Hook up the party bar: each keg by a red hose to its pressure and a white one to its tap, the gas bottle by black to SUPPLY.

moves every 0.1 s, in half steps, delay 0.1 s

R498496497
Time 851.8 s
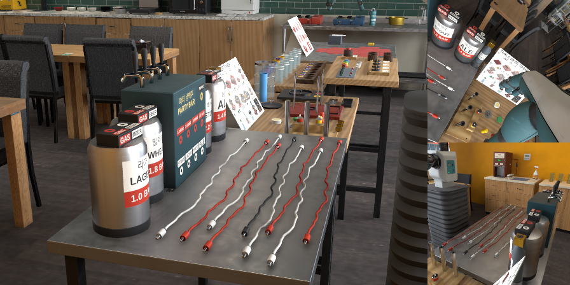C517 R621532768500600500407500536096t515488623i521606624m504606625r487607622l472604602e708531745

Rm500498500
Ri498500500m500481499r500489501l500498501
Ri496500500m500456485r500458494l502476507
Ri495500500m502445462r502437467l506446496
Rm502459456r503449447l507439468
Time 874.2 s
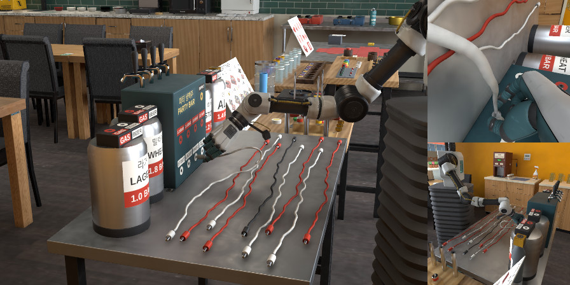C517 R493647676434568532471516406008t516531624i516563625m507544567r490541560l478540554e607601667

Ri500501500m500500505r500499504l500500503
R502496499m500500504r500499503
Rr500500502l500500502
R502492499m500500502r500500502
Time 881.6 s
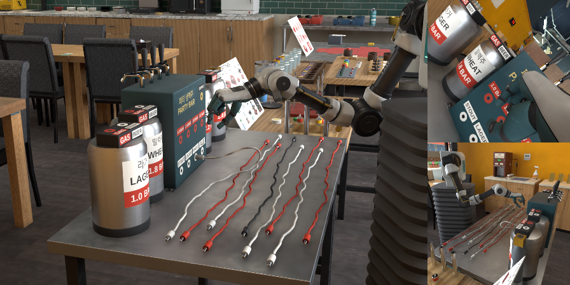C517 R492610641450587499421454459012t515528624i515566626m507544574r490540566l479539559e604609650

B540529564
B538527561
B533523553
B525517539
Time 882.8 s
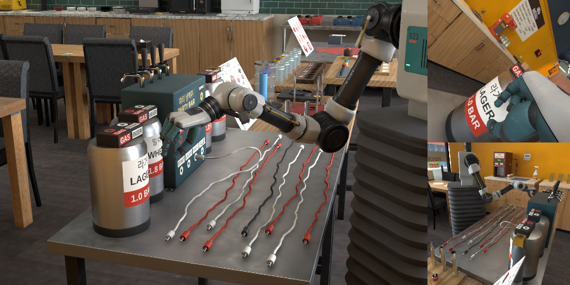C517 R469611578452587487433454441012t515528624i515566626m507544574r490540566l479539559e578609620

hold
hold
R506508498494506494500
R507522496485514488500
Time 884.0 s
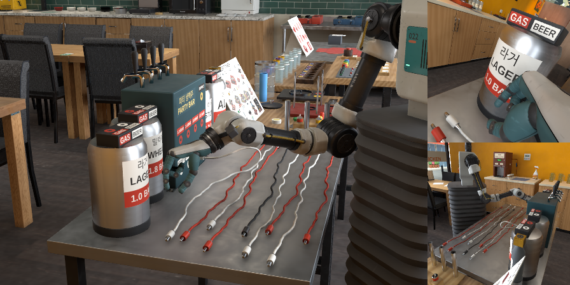C517 R471635575474588459404471498012t515528624i515566626m507544574r490540566l479539559e584612615

R486546490467534472500
R484540491472530473500
R490528492480524477500
R497518495487516485500
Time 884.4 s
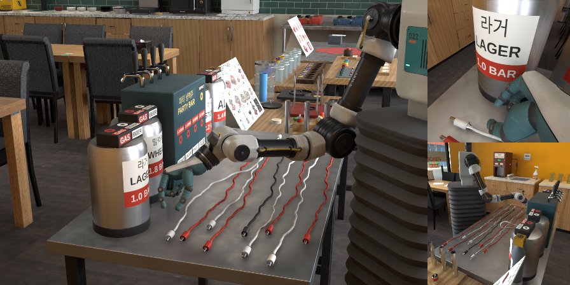C517 R468646573480581445403494525012t515528624i515566626m507544574r490540566l479539559e580610611

R502508499
R503498501499502498500
hold
R502496499
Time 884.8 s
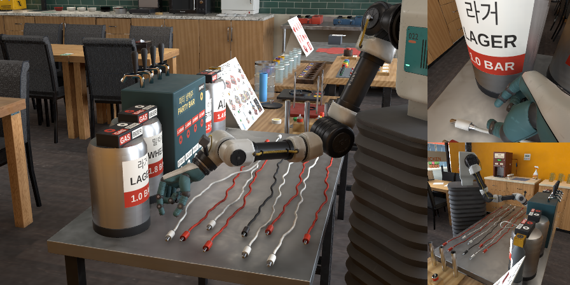C517 R468647572482580442405500530012t515528624i515566626m507544574r490540566l479539559e579610610

R502498496
R503500479500498500500
R506502459500496500500
R509510446500494500500
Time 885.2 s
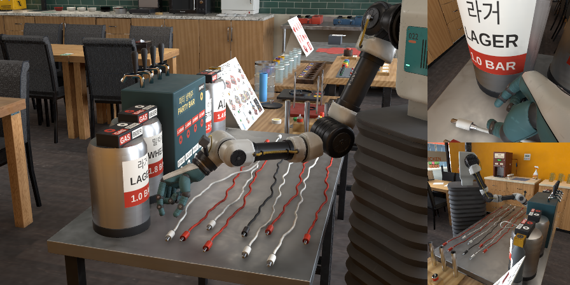C517 R468648570482580442404500529012t515528624i515566626m507544574r490540566l479539559e579610607

R510518443500494500500
R506522455
R505522472
R504520488
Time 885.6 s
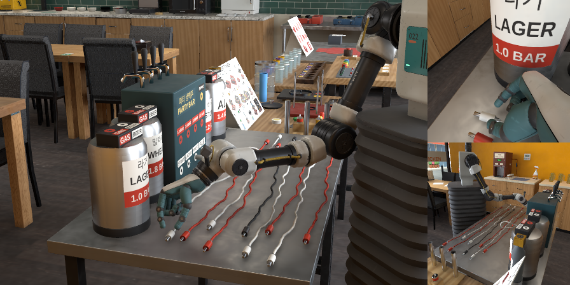C517 R469653559484580442404500526012t515528624i515566626m507544574r490540566l479539559e579608601

R503514493501500502500
hold
Ri500500499
Rt500504500i500493499
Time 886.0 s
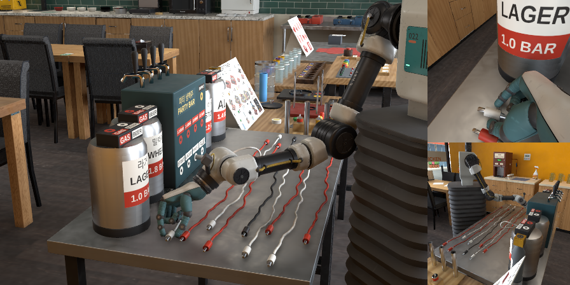C517 R469655558484580442404500526011t515528624i515565626m507544574r490540566l479539559e578608600

Ri500494500
Ri500496500
Rt499504500i500495500
Rt499504500i500498500
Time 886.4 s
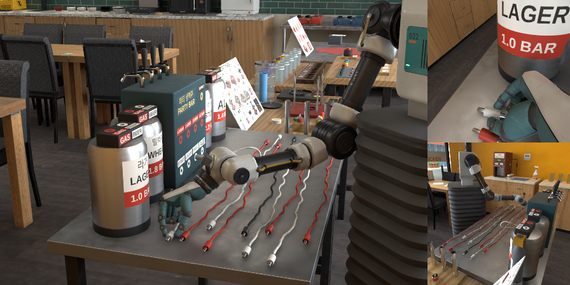C517 R469655558484580442404500526006t516531624i516560626m507544574r490540566l479539559e578608600

Rt500503499i501496499
R503500501t500509497i502490496m500500497r500500498l500501498
Rt501515495i503485494r500500497l501500497
R502498499i502487495m500500497l501500497
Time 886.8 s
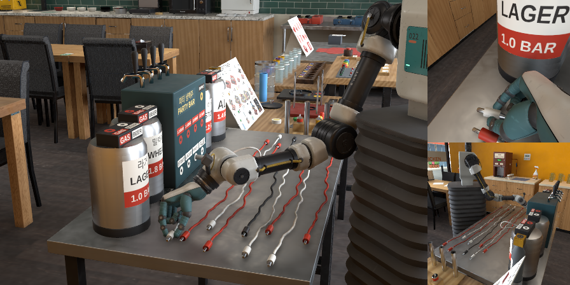C517 R469655558484580442404500526004t516532624i516557625m507544572r490540564l479539558e578608600

R502490499t500516495i502487495m500500497r500500497l501501497
R502482499m500500497r500500497l501501498
R502470499t501513496i502489496m500500497l500500498
R502462499t501508498i501494498m500500497r500500497l500500498
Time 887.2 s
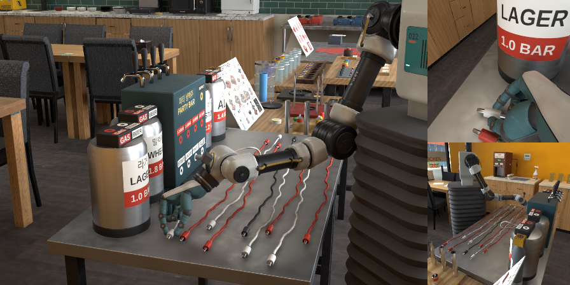C517 R469653558484580442404500526004t515532624i517557625m507544569r490540561l479540555e579608600

R502472499t501507498i500495498m500500497l500500498
Rm500500497r500501498l500501498
R502496499t501506498m500500497r500501498
Rr500501499l500501499
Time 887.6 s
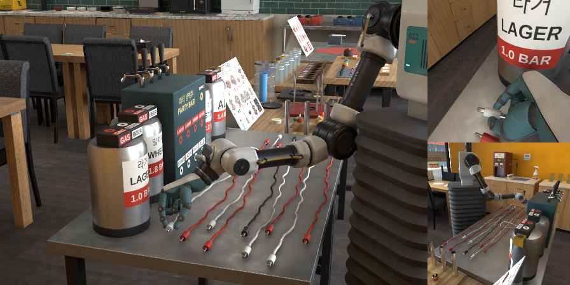C517 R469650558484580442404500526004t515532624i516558625m507544565r490541558l478541552e579608600

R503494501
R506476501505496504500t501508498i501493498r500501499l500501499
R508456502509494510500m500501499
R514432510521488520500
R520414523533484528500r499501499
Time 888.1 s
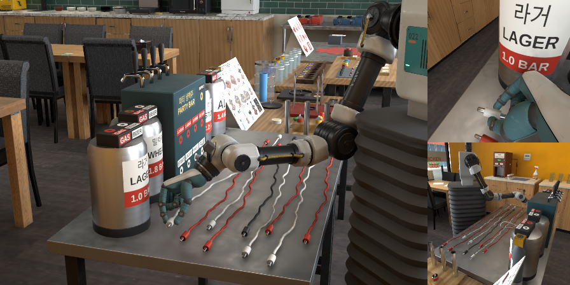C517 R470644559482582446403493523005t516532624i516558625m507545564r490542557l478542551e582610600

R519400535541484533500
R517398547544486533500t501510497i501491497
R509396557547490531500t502512497i502489497
R499396563549494530500t502514496i502487496
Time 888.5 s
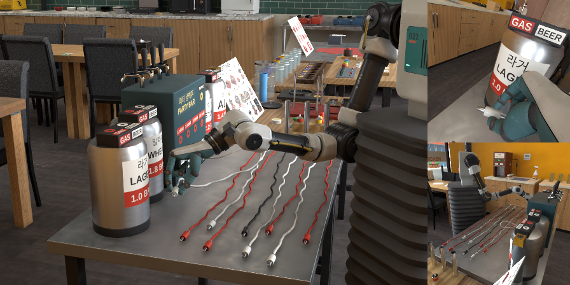C517 R473623569466589470406466506005t516532624i516558625m507545563r490542556l478542551e587612602

R491398566549496527500t502515495i503485495
R485398568553500525500t501517494i503483493
R478398568555502521500i503483493
R471402568556506518500t501517494
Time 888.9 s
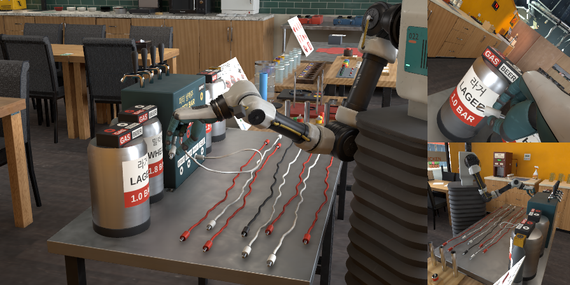C517 R470602585449586503415450488004t517533624i516558625m507545563r490543556l478542551e581610605

R461408567555508514500t500512496i501489496m500500499r500501499
R456412568556512508500t500510497i501491497
R451422571557514498500t500507498i501493498
R449436575554516490500t500509497i501491497
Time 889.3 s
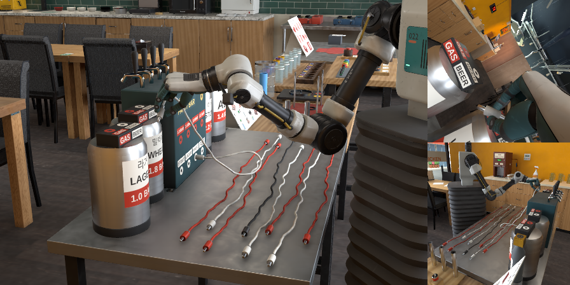C517 R461582601444573540417452472004t517533624i516558625m507545562r490543556l478542551e567603607

R449458578552518484500t499507498i501493498
R450478577550518478500t499509498i501491497
R455494573546514472500t499511497i502489496
R463504566539512472500t499513496i502487495
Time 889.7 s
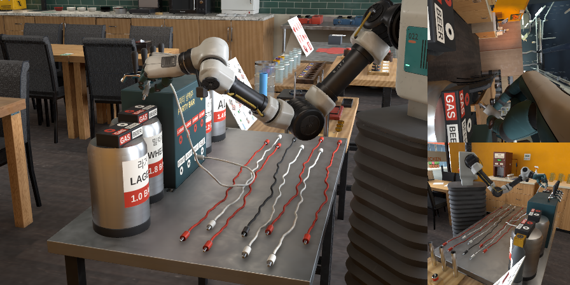C517 R449575619461558571408476469004t518533624i516558625m507545562r490543556l478542551e553592609

R473508549527508479500t499515495i503485494
R483506533517504486500t499517494i503484493
R496502515509502492500t499515495i503486494
Rt498509497i501491497
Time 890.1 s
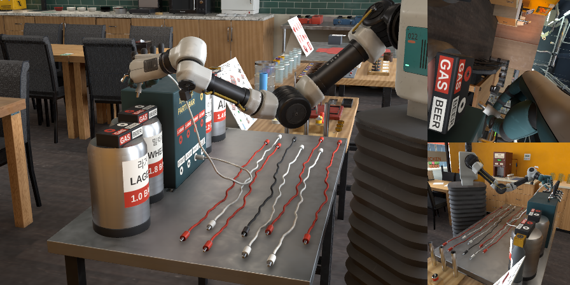C517 R444577630473549583404496472003t518533624i516558625m507545562r490543556l478542551e549587610

Rt498506498i501493498
Rt497506498
hold
hold
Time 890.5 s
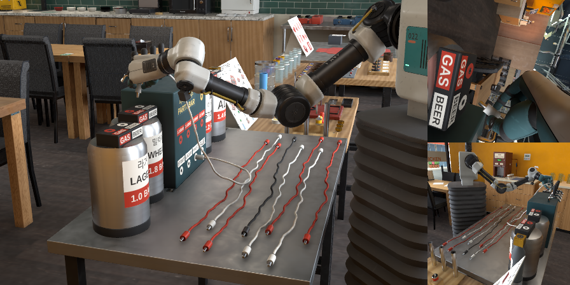C517 R444577630474549583404496472004t517533624i516559625m507545562r490543556l478542551e549587610

hold
hold
hold
hold
hold
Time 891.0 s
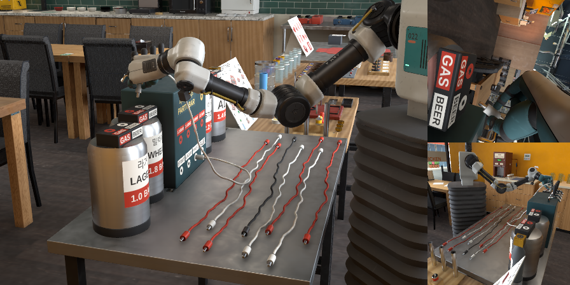C517 R444577630474549583404496472004t517533624i516559625m507545562r490543556l478542551e549587610

hold
hold
hold
hold
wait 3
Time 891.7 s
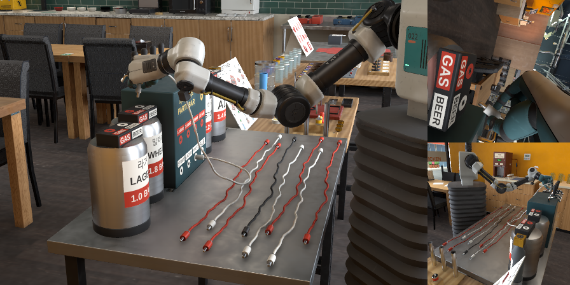C517 R444577630474549583404496472004t517533624i516559625m507545562r490543556l478542551e549587610

hold
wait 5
R502496499506496501500
R500496500512494504500
R501498502516492506500
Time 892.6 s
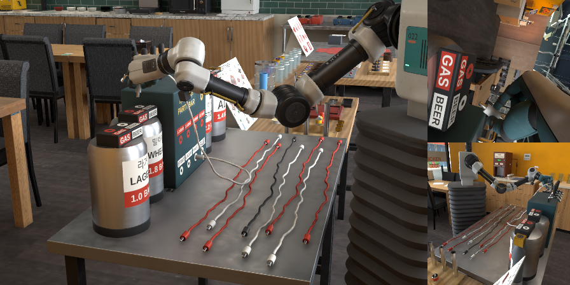C517 R444577630472546584405496470004t517533624i516559625m507545562r490543556l478542551e549588610

R503500501518490505500
R503500498524490503500
R505500497531490499500
R507502493534492494500
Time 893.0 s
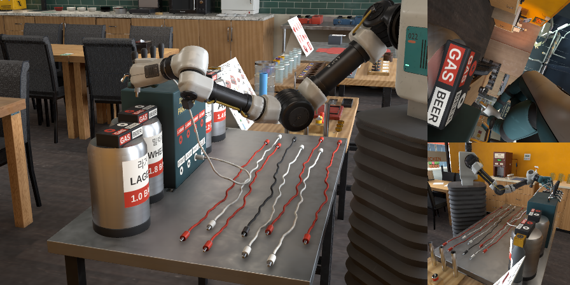C517 R444577630465532588407499463004t517533624i516559625m507545562r490543556l478542551e553592612

R508502490537494490500
R506500491530496492500
R507498496520496494500
hold
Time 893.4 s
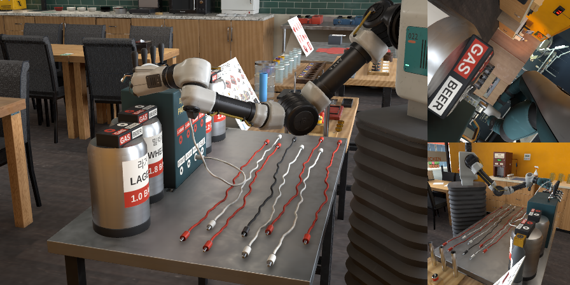C517 R444577629463513592409513461004t517533624i516559625m507545562r490543556l478542551e555594611

hold
R502494499
hold
hold
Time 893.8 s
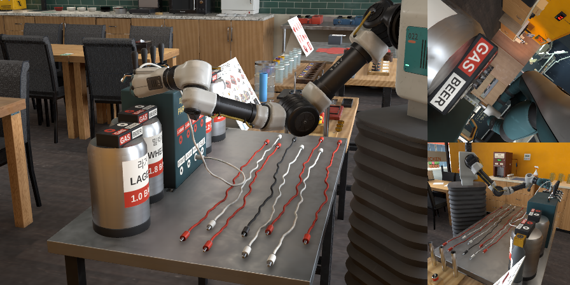C517 R444577629462511592409515461004t517533624i516559625m507545562r490543556l478542551e555594611

hold
hold
R508492487
R513486472501498502500
R518482462501496502500
